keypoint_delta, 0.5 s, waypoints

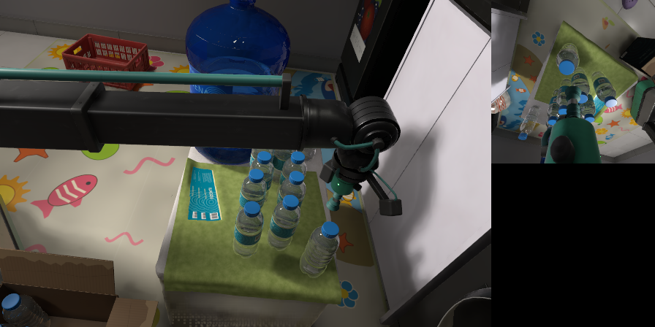R 211 464 368, 0 100 0, -76 0 -65, 40. Camera 1119, 7 70 71, 100 -10 0

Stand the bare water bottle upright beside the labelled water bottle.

R477477501500501500500501500
